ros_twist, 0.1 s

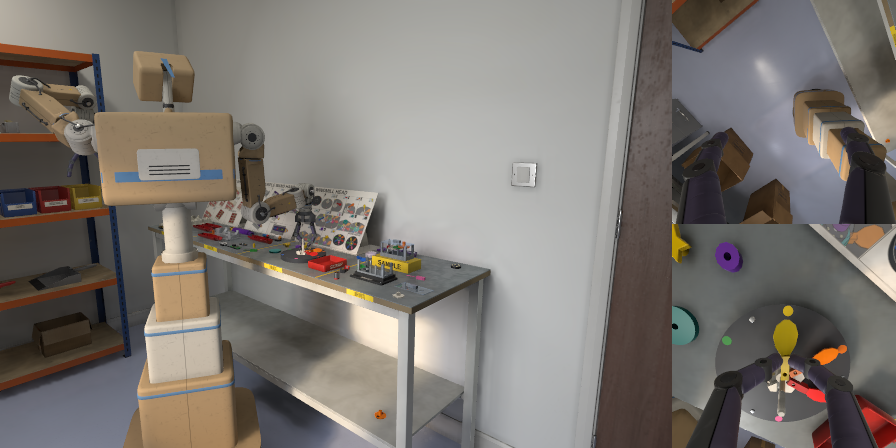R 196 -512 52, 0 0 -100, -47 -88 0, 5, tips 0 -9 145, 0 12 146. L 335 351 379, 0 0 -100, 0 -100 0, 126, tips 0 75 146, 0 -74 147. Base. Camera -1648 -141 501, 95 -26 -19, -27 -96 -1

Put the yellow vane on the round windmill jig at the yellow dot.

right_twist: {linear: {x: 0.000, y: 0.000, z: -0.010}, angular: {x: 0.00, y: 0.00, z: 0.00}}
right_gripper: {position: 0.000}
right_thumb: {thumb_x: 0.000, thumb_y: 0.000, thumb_z: 0.000}
right_index: {index_x: 0.000, index_y: 0.000, index_z: 0.000}
left_twist: {linear: {x: 0.000, y: 0.000, z: 0.000}, angular: {x: 0.00, y: 0.00, z: 0.00}}
left_gripper: {position: 0.126}
left_thumb: {thumb_x: 0.000, thumb_y: 0.000, thumb_z: 0.000}
left_index: {index_x: 0.000, index_y: 0.000, index_z: 0.000}
cmd_vel: {linear: {x: 0.000, y: 0.000}, angular: {z: 0.00}}
